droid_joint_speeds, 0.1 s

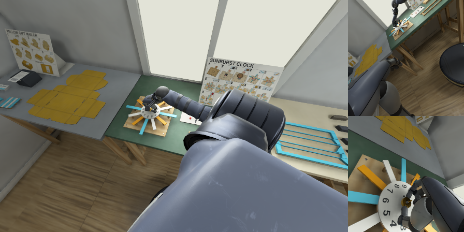R joints 1 36 -3 96 32 -58 6, 510 -376 46, 0 0 -100, 100 2 0, 11, tips 18 28 106, 18 64 107, 6 45 64, -10 43 58, -22 41 52. L joints -46 56 51 122 103 -85 -63, 283 399 232, 0 0 -100, -35 94 0, 96, tips 15 29 113, 21 -122 113, 4 -123 115, -12 -123 111, -29 -118 91. Torso joints 789. Base. Head -54 55. Camera 92 -58 700, 34 -46 -82, -81 -59 0

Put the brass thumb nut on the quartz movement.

[0.18, -0.91, 0.17, 0.11, -1.89, -0.92, 1.76, 1.00, 0.000, 0.000, 0.000, 0.000, 0.000, 0.000, 0.000, 0.000, 0.000, 0.000, 0.000, 0.000, 0.000, 0.000, 0.000, 0.00, 0.00, -0.01, -0.01, 0.00, 0.00, -0.01, 0.00, 0.000, 0.000, 0.000, 0.000, 0.000, 0.000, 0.000, 0.000, 0.000, 0.000, 0.000, 0.000, 0.000, 0.000, 0.000, 0.000, 0.000, 0.000, 0.00, 0.00, 0.00]
